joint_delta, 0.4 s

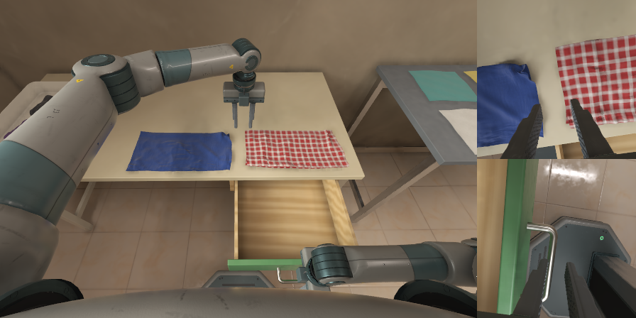R joints 23 49 -92 139 -154 90 1, 180 -204 732, -8 1 -100, -100 0 8, 26. L joints 82 8 -92 71 -97 84 -117, 678 -18 941, 0 0 -100, -1 -100 0, 43. Torso joints 788. Base. Head 0 55. Camera 128 -1 1502, 57 0 -82, 0 -100 0

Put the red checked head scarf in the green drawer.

R576542551513740502447500 L500513499526499501513500 B500500500 E501500
